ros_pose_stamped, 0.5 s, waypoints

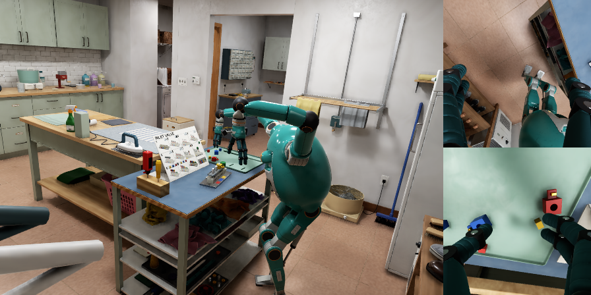R 435 -491 933, 0 1 -100, 35 94 1, 66, tips 0 -42 145, 12 41 146, -12 40 147. L 398 425 1156, 0 -1 -100, 35 -94 1, 126, tips 0 75 145, 12 -74 147, -12 -74 147. Base. Camera 553 1732 1597, -6 -95 -29, -100 4 7
right_pose: {position: {x: 0.4353, y: -0.4906, z: 0.9332}, orientation: {x: -0.179, y: -0.984, z: -0.007, w: 0.001}}
right_gripper: {position: 0.0658}
right_thumb: {thumb_x: 0.0000, thumb_y: -0.0422, thumb_z: 0.1452}
right_index: {index_x: 0.0115, index_y: 0.0411, index_z: 0.1464}
right_middle: {middle_x: -0.0115, middle_y: 0.0404, middle_z: 0.1469}
left_pose: {position: {x: 0.3977, y: 0.4254, z: 1.1562}, orientation: {x: 0.984, y: 0.176, z: 0.001, w: 0.003}}
left_gripper: {position: 0.1261}
left_thumb: {thumb_x: 0.0000, thumb_y: 0.0751, thumb_z: 0.1454}
left_index: {index_x: 0.0115, index_y: -0.0741, index_z: 0.1465}
left_middle: {middle_x: -0.0115, middle_y: -0.0741, middle_z: 0.1465}
base: {forward: 0.0000, left: 0.0000, turn_left: 0.000}

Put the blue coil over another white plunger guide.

right_pose: {position: {x: 0.4371, y: -0.5848, z: 0.9172}, orientation: {x: -0.009, y: -1.000, z: 0.000, w: -0.002}}
right_gripper: {position: 0.0661}
right_thumb: {thumb_x: 0.0000, thumb_y: -0.0425, thumb_z: 0.1452}
right_index: {index_x: 0.0115, index_y: 0.0407, index_z: 0.1464}
right_middle: {middle_x: -0.0115, middle_y: 0.0407, middle_z: 0.1469}
left_pose: {position: {x: 0.3976, y: 0.4262, z: 1.1558}, orientation: {x: 0.985, y: 0.174, z: 0.001, w: 0.004}}
base: {forward: 0.0001, left: -0.0002, turn_left: 0.000}
